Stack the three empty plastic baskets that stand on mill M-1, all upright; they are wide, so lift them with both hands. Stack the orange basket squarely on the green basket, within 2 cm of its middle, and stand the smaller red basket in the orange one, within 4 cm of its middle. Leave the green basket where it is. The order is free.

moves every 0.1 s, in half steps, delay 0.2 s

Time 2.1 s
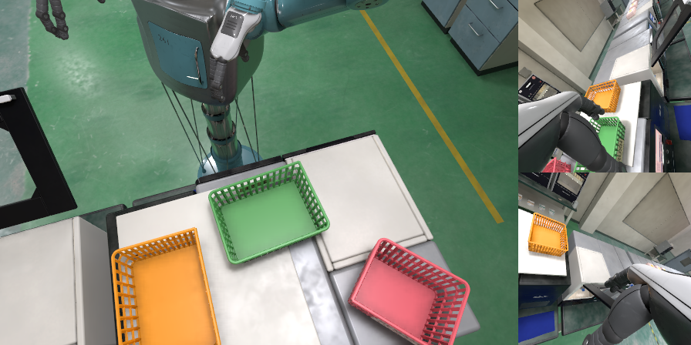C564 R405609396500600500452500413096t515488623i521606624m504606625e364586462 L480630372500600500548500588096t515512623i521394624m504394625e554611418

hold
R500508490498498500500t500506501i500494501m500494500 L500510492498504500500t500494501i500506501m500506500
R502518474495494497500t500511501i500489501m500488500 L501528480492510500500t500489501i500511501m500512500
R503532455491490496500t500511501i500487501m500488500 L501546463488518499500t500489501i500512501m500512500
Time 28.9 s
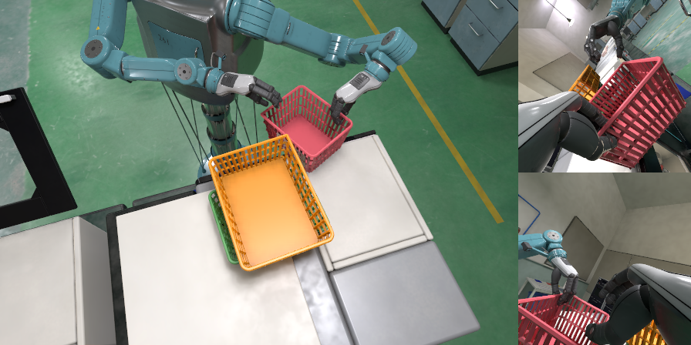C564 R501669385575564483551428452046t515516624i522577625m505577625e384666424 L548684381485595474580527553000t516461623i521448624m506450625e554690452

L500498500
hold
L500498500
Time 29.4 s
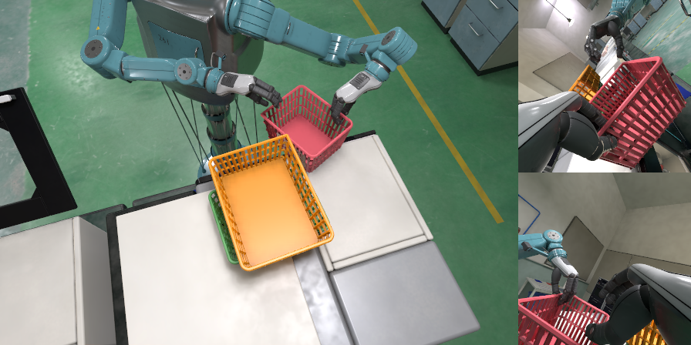C564 R501669385575564484551428452046t515516624i522577625m505577625e384666424 L548684381485595474580527553000t516461623i521448625m506449625e554690452

R500506508507500498500t500503501i500497500m500497500
R502516519512500495500t500505501i500495500m500495500
R502528519512500495500t500505500i500495500
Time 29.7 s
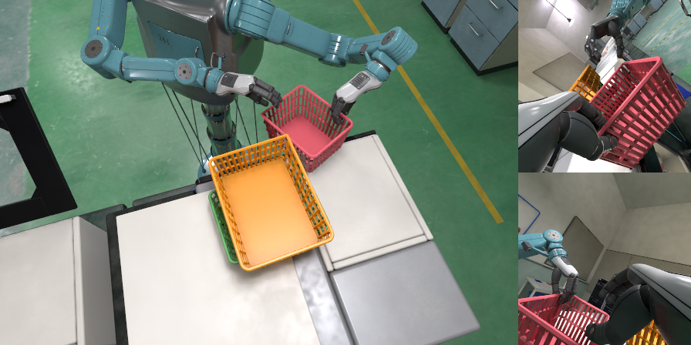C564 R501669385575564484550428452046t515517624i522577625m505577625e384666424 L548684381485595474580527553000t516461623i521448625m506449625e554690452

R501540513509500496500t500505500i500495500m500495500
R501546506t500505500i500495500m500495500
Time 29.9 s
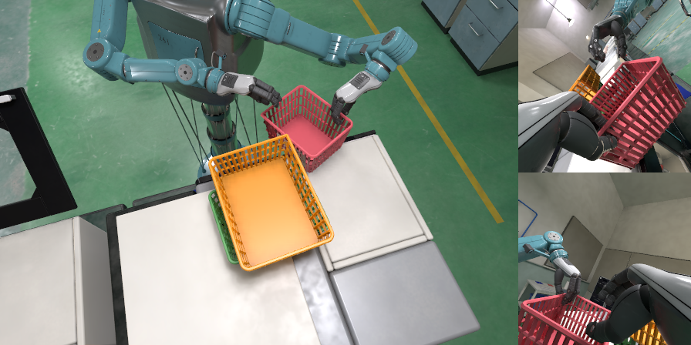C564 R501671387577563487549430448039t515520625i522574625m505573625e384668425 L548684381485595474580527553000t516461623i521448625m506449625e554690452

R501548502i500495500m499495500
R500546500t500504500i500495500m499495500
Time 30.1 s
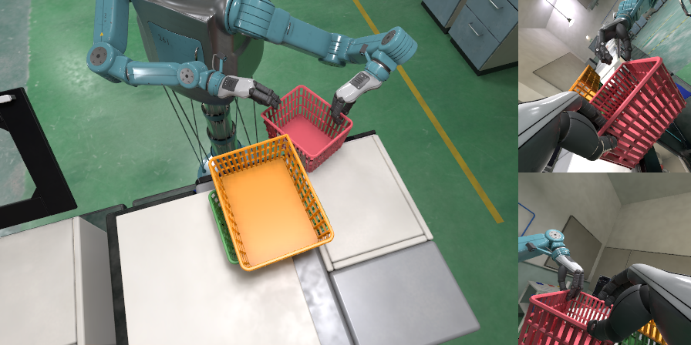C564 R502675388577562489548430446034t515522624i521571625m505571625e384673426 L548684381485595474580527553000t516461623i521448625m505449625e554690452

R500538500t500505500i500495500m500495500
R500522500t500505500i500495500m500495500
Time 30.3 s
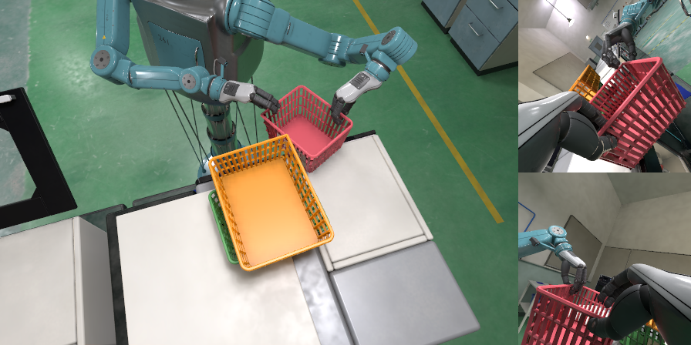C564 R502680388578562489548430446028t515525625i521568625m504568625e384677428 L548684381485595474580527553000t516461623i521448625m505449625e554690452

Rt500505500i500495500m500495500
Rt500505500i500494500m500495500e501510504
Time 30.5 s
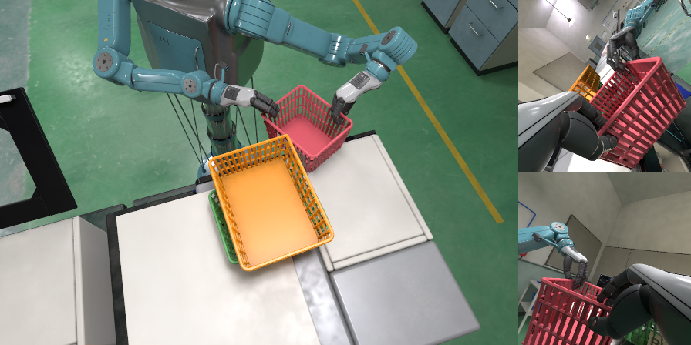C564 R502684388578562489548430446022t515528625i521565626m504564625e385679429 L548684381485595474580527553000t516461623i521448625m505449625e554690452

Rt500505500i500494500m500495500
Rt500499500i500494500m500495500
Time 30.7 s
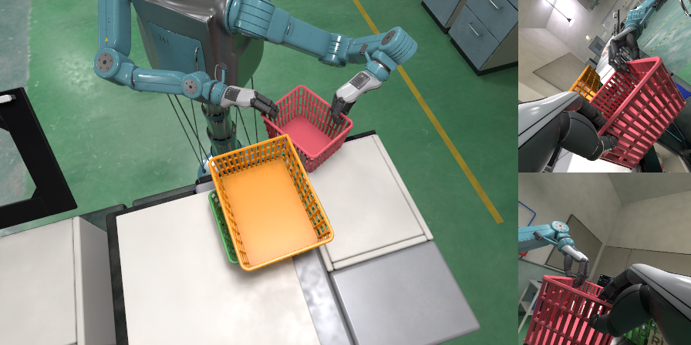C564 R502684388577562489548430447016t515530625i521562626m504561625e385680429 L548684381485595474580527553000t516461623i521448625m505449625e554690452

R500500500t500498500i500494500m500495500
Ri500494500m500495500
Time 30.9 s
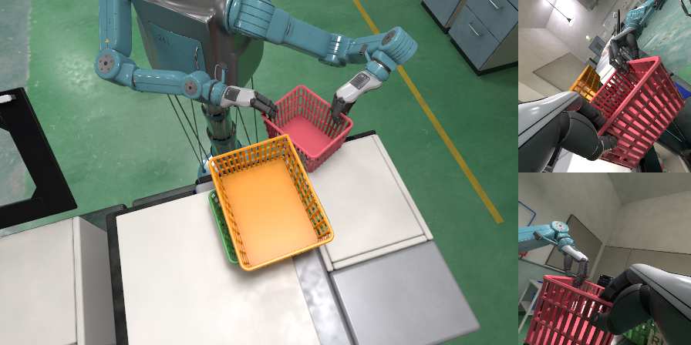C564 R502684388577562489548431446011t515532625i522558626m504558625e385681429 L549684381485595474580527553000t516461623i521448625m505450625e555690451

R500500500i500495500m500495500
Rt501507498i499496498m500499499
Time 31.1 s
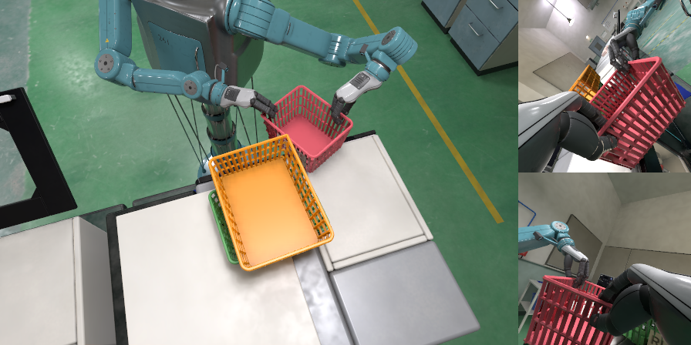C564 R502684388577562489548431447010t515530625i522555626m504555625e385681429 L548684381485595474580527553000t516461623i521448625m505449625e555690451

Rt501515496i499493496m500499498
Rt502521493i499489494m500497497
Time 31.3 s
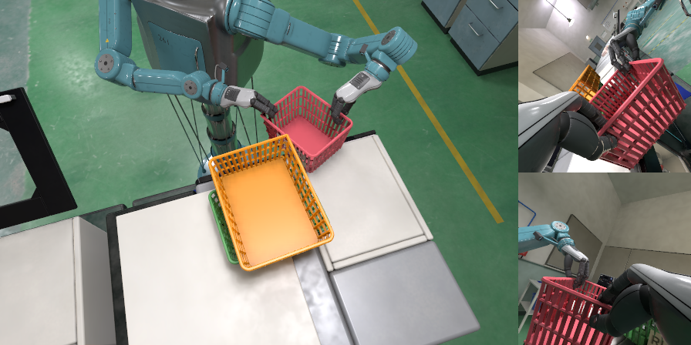C564 R502684388577562489548431446009t515529625i522554627m504552625e385681430 L548684381485595474580527553000t516461623i521448625m506449625e555690451

Ri499489495
Ri498488495
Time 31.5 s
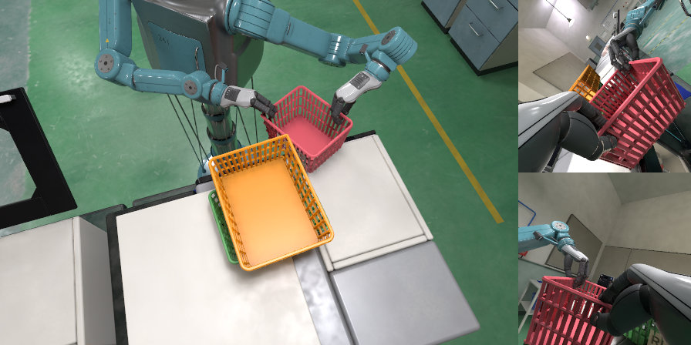C564 R502684388577562489548431446004t515533624i521553625m504552624e385681429 L548684381485595474580527553000t516461623i521448625m505449625e555690451

Rt501516495i498487495
R500496500 L500496500
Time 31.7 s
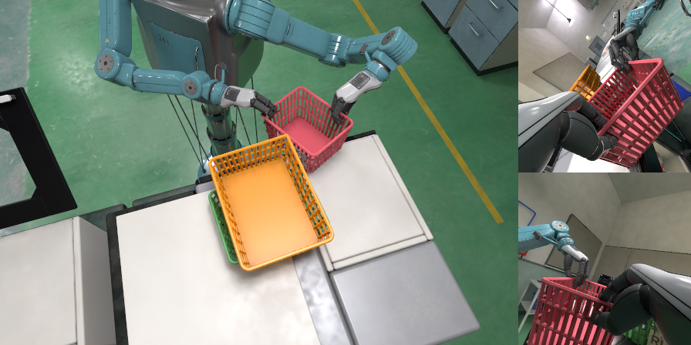C564 R502684388577562489548431446002t515535623i522553625m504550623e385681429 L548684381485595474580527553000t516461623i521448625m505450625e555690451

R500478500 L498480500500494500500
R500456502 L498462501500490500500
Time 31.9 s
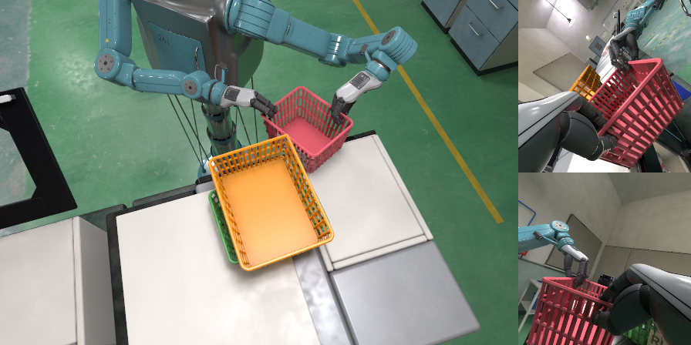C564 R502684388577563489548431446002t515535624i521553625m504550623e385681429 L548684381485595473580527553000t516461623i521448625m505450625e555690451

R499434504 L497442503500482500500
R500418502 L499428504500476500500
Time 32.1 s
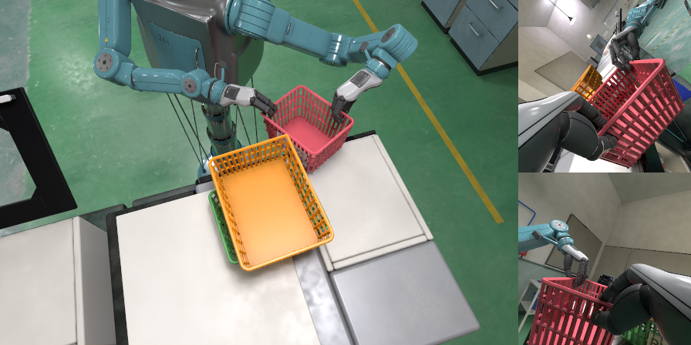C564 R502681388577563489548431446002t515535624i521553625m504550623e385680429 L548681381486595473579527555000t516461623i521448625m505449625e555690451

R500404502 L500412502500482500500
R500398502499500498500e491404477 L500402500
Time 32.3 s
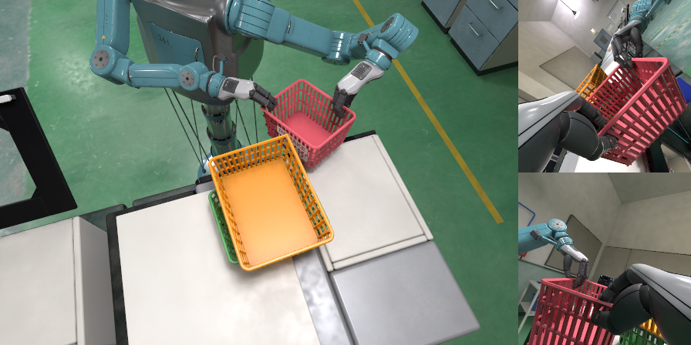C564 R501674389577563489548431446002t515535624i521553625m504550623e384676427 L548674382488595472575527561000t516461623i521449624m506449625e556688451

R500394500e488380481 L500396498
R497392497 L499396496
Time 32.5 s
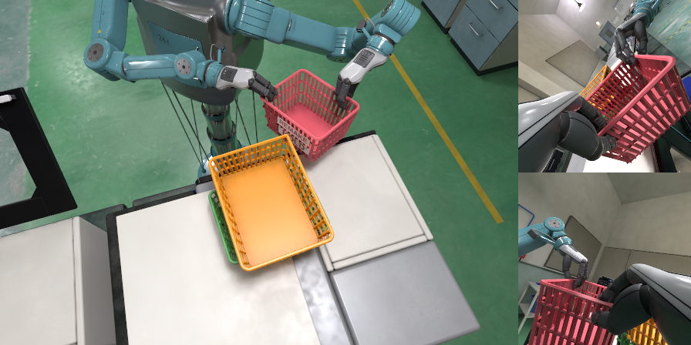C564 R501664389577563489548431446002t515535624i521553625m504550623e384669425 L548664382490595471571527565000t515462623i521449624m506449625e559683449

R492394490500502498500e493366502 L493398486500502502500
R486402480500506498500e492362515 L488404472500504500500
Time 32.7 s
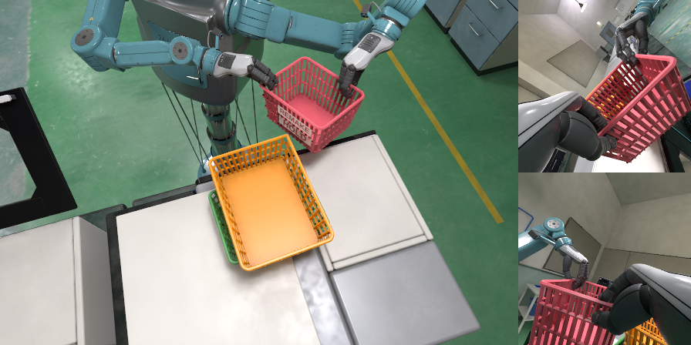C564 R502652389577562489548431446002t515535624i521553625m504550623e383656423 L548653382490595471571527565000t515462623i521449624m506449625e563676445

R478418464498510500500e493396519 L477420449502508500500e502438398
R471436450498512500500e494434517 L469438426502512500500e490450390
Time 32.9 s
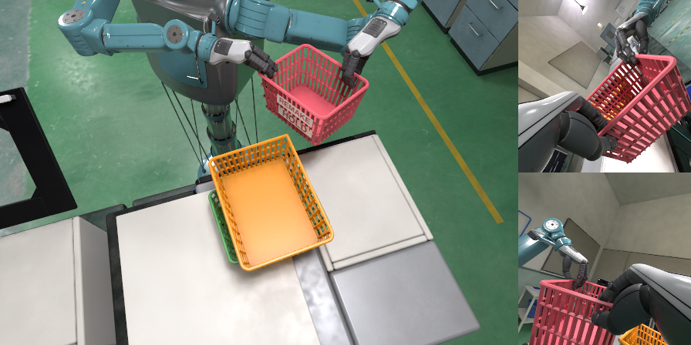C564 R501641387577562488547431446002t514535624i521553625m504550623e382642423 L547642380489595471572528564000t515462623i521449624m506449625e565668438

R464460436499514498500e493464511 L460462410500516500500e483460407
R461480433499516498500e495484505 L457482405498516500500
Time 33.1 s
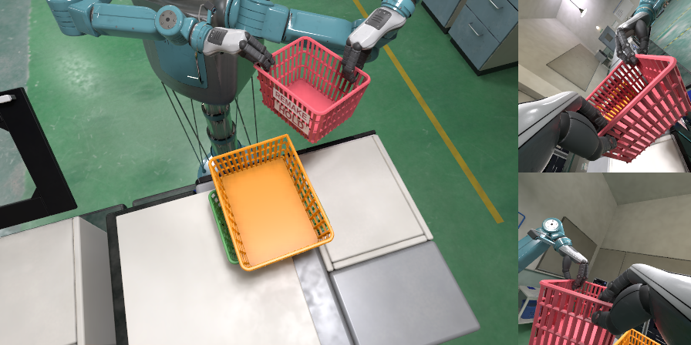C564 R498633384577563485545431444002t514535624i521553625m504550623e382629425 L545634374487595472574528561000t515462623i521449624m506449625e566661428

R461492433500516498500t502515495m501498499e496498501 L455492405498516500500
R463496433500518500500 L455498405500516500500
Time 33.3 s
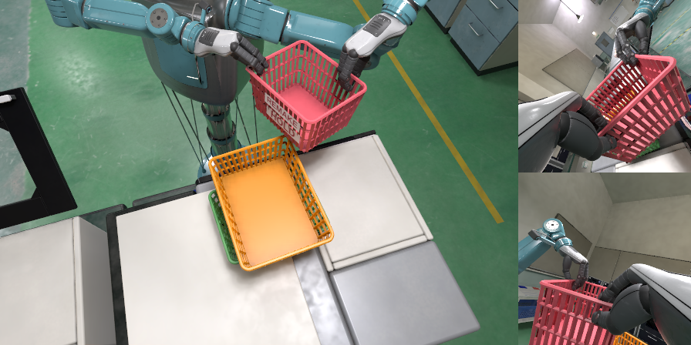C564 R494630376576562481542431442002t515535624i521553625m504550623e381624427 L540631364486595473578527557000t515462623i521449624m506449625e564656418

R463500431498518500500 L456500403500516500500
R464502429498518500500 L456502403498516500500
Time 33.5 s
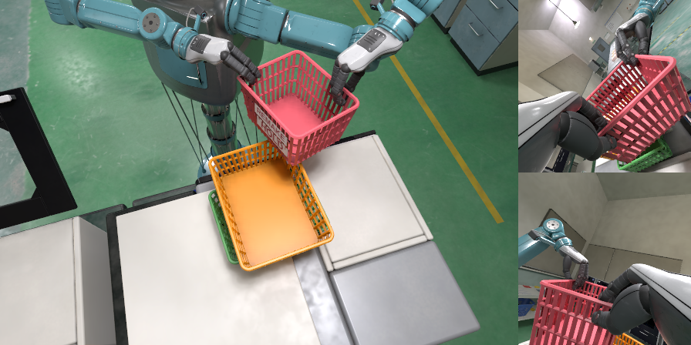C564 R490629369575562477538431439002t515535624i521553626m504550623e381623427 L535630354484595474581527552000t515462623i521449624m506449625e563653413

R464500429499516498500 L454502402498516500500
R465500432499516498500 L453504406500516500500
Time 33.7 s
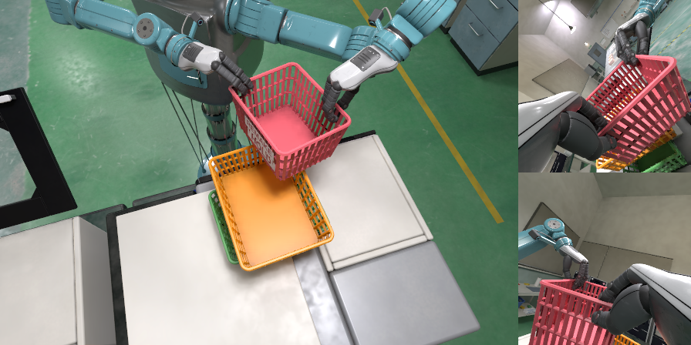C564 R487630362573562471535431437002t515535624i521553626m505550623e381623427 L530630344483595475584527547000t515461623i521449624m506449625e560649407

R466506436498516500500 L456506411500514500500
R470510439500516500500 L459512416498514500500e458452455
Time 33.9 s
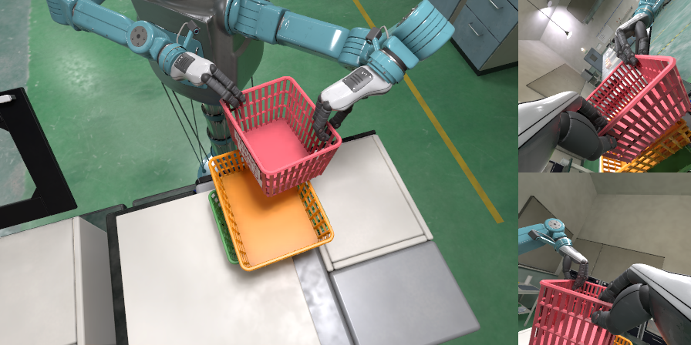C564 R483630354571562467530430435002t515535624i521553626m505550623e382623427 L525631334481595476587527541000t515462623i521449624m506449625e557644401

R475512449500512500500 L466514430498510500500e463458466
R483510461498510500500 L475510449498506500500i499515492m500513493
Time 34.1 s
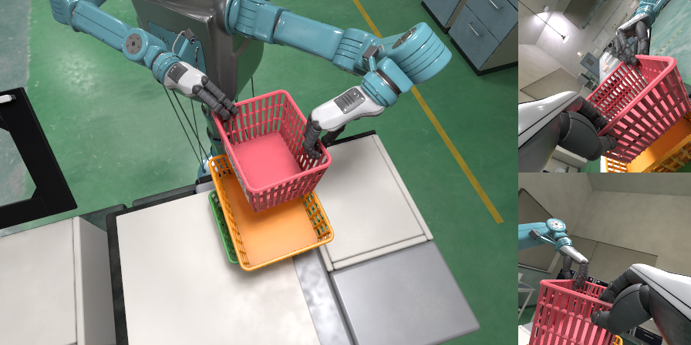C564 R479631347569562463527431433002t515535624i521553625m505550623e384623427 L521632324480595478589527536000t515462623i521449624m506449625e552639395

R491504479 L488508472500504500500
Li499516492m501511495
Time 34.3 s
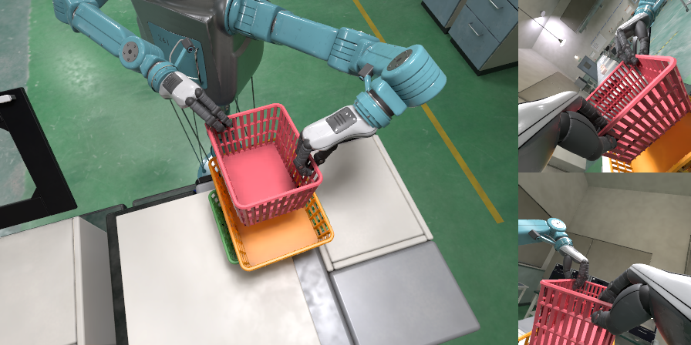C564 R477632342567562461524431432002t515535624i521553626m505550623e386623427 L517633317479595478590527533000t515461623i521449624m505448625e548634391

Li501518491m503507497
Li500517492m503508497
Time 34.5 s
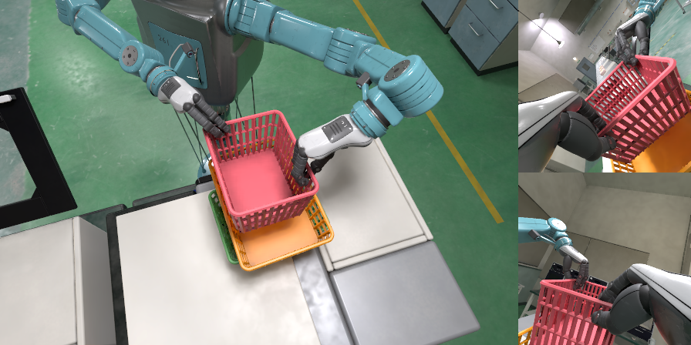C564 R476633340567562459523431432002t515535624i521553626m505550623e387624427 L516634315479595479591527531000t513462623i518449624m501449625e545632389

R498500501t503515495m500497498 L502502500i498512494m502510495
R498508500 L500510500507500498500i498513494
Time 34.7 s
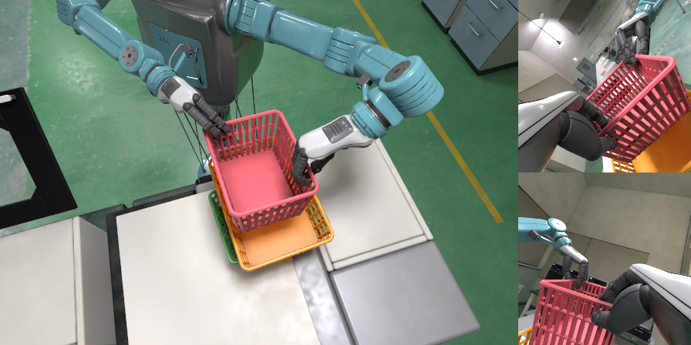C564 R476633340567562459523431432002t515535624i521553626m505550623e387624427 L516634315479595478591527531000t515462623i522449624m503448626e545632388

R499520498 L500522500514500495500
R499538498 L502540499518498494500
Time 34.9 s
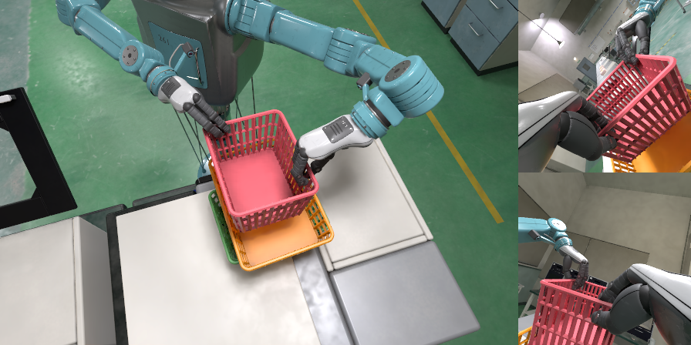C564 R476633340567562459523431432002t515535624i521553626m505550623e387625426 L516634315479595479591527532000t515461623i523449624m503448626e545632388

R500552498 L502556499518498492500i498515493
R500562498 L502566499e513514505
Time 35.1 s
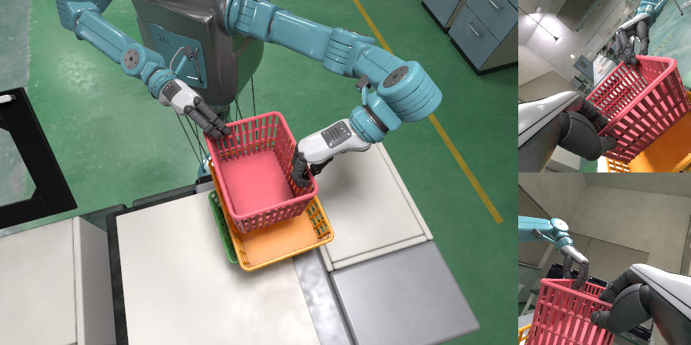C564 R476636340567562459523431432002t516535624i521553626m505550623e386627426 L516637315481597484591523533000t514461623i521449624m503448626e544632388

R500564500 L502570500507500498500e521520515
R500560502 L501566502i498513494m502511495e522526518
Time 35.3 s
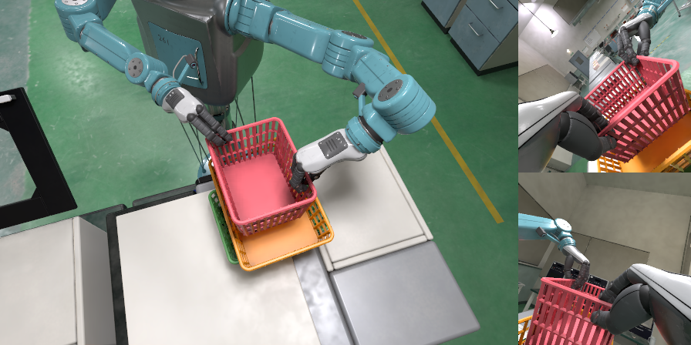C564 R476642340567562459523431432002t516535624i521553626m505550623e385633424 L516643315484598490592519535000t515462623i522449624m503448625e544633387

R500552502 L500558502e519522515
R498540500 L500546500i497511495
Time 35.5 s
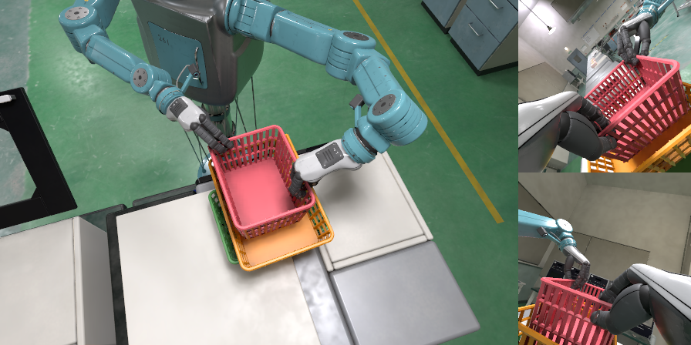C564 R476649340567562459523431432002t516535624i521553626m505550623e384640423 L516651315484598491592518535000t515462623i523449624m503448625e546635389

R498530500 L500532502i495509496m501512494
R500516500 L500518502
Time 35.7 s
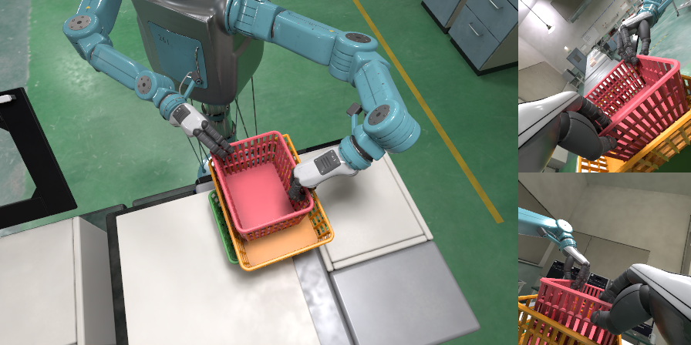C564 R476654340567562459523431432002t516535624i521553626m505550623e383646422 L516656315484598491592518535000t515462623i525449624m505449625e548637390

Rt500516495i499488495 Lt502472487i497513494m499514492
Li498515492m497517489
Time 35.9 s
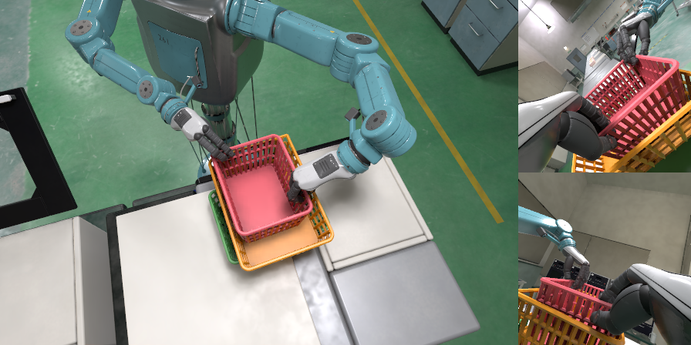C564 R476657340567562459523431432002t516535624i521553626m505550623e383649422 L516659315484598491592518535000t515462623i522448625m508449626e549639391

hold
R500500500500498500500t500512496i498490496m500498499 Lt502478491i497511495m499513493
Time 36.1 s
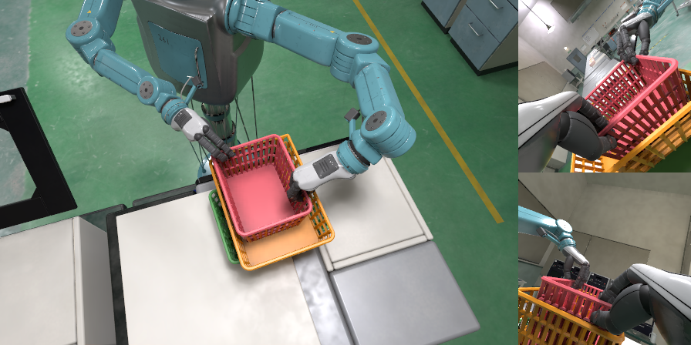C564 R476657340567562459523431432002t516535624i522554626m505550623e383650422 L516659315484598491592518535000t515462623i521449625m507449626e549639391

R500498500t500504499i499496499m500499500 Lt500491497i494504498m501503498
R499494498498500500500t500499500i500501500m500501500 L502498500t500499500i496498501m501498501
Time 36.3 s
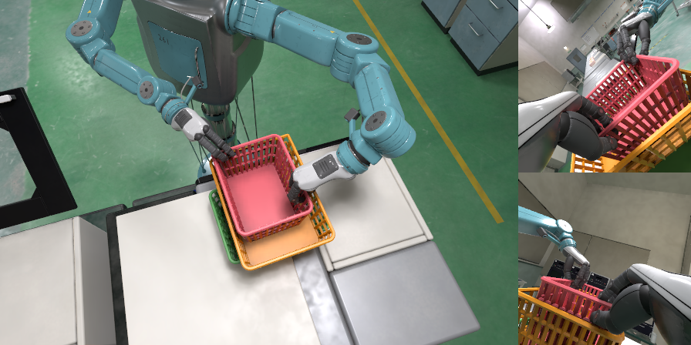C564 R476657340567562460523431431002t516535624i522554626m505550623e383650422 L516659315484598492592518535000t515463624i527451624m504450625e549639391

R500492498t500498500m500501500 Lt500500499i498498500m501498500
R500492500t500498500i500501500m500502500 L500496498t500501499i500498500m501498500
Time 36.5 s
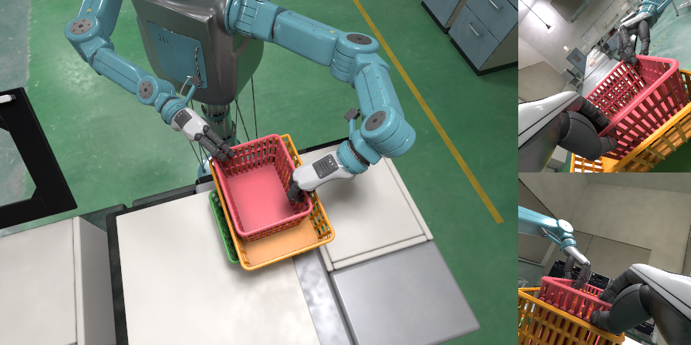C564 R476657340567563460524431431004t516534624i522555626m505550623e383648422 L516659316484598492592518535000t515463624i523449624m506449625e549639391

R500492500t500498500i500502500m500503500 L498494500t500502500i500497500m501498500
R498490500t500495499i500507499m500508500 L498492500t500505500i500493500m501493500
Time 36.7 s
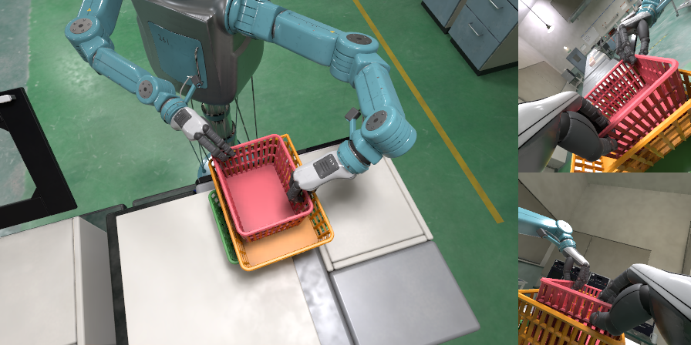C564 R476656340567562460523431432007t516532624i522556626m505551623e383648422 L517659315484598492592518535002t515464624i522447625m506447626e549639391

R500488500t499489500i500514499m500514502 L500490500t500511501i499487501m500487500
R500486500t499489500i499514500m500516502 L500486500t500514501i499484501m498485500
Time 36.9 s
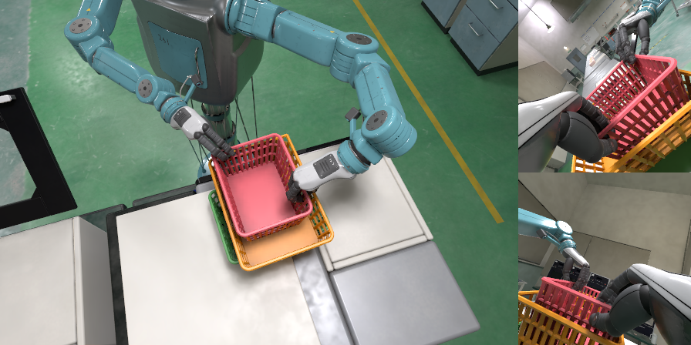C564 R476655340567562460523431432010t516531625i522557626m505553623e383648422 L516658315484598492592518535005t515465624i522446625m507446626e549638391

R500474500t499494500m500512502 L500476500t500509501m498488500
R497460503t500499500 L501462502t500504500m498494500
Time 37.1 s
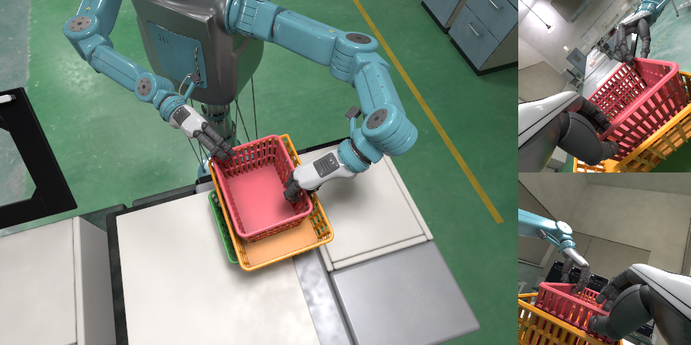C564 R476654340567562460523431432025t516525624i522566625m505562624e383647422 L516657315484598492592518535019t515472624i522437625m507437626e549638391

R489446518t500501500 L504448509
R482442539 L509440521m499499500
